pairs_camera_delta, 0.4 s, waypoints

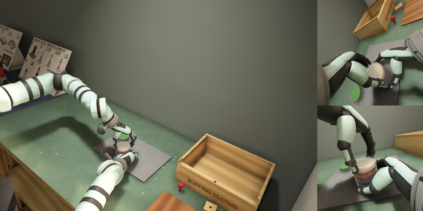R -152 213 1006, -39 8 92, 89 -23 40, 55, tips 14 6 105, 17 74 105, 3 73 105. L -146 167 984, -10 88 47, -95 5 -31, 54, tips 20 -6 105, 16 -72 105, 2 -72 105. Base. Camera 693, 10 -88 -46

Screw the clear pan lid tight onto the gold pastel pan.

R: position x=-1 y=+0 z=+0 rotation rx=+0.0 ry=-0.6 rz=-0.2 grip=-15 thumb thumb_x=-2 thumb_y=+32 thumb_z=-7 index index_x=+0 index_y=-22 index_z=-2 middle middle_x=+0 middle_y=-10 middle_z=-1 | L: position x=-1 y=+4 z=+2 rotation rx=-1.4 ry=+10.8 rz=+5.9 grip=-17 thumb thumb_x=-12 thumb_y=-35 thumb_z=-9 index index_x=+1 index_y=+24 index_z=-4 middle middle_x=+3 middle_y=+11 middle_z=-2 | base forward=+0 left=+0 turn_left=+0.0
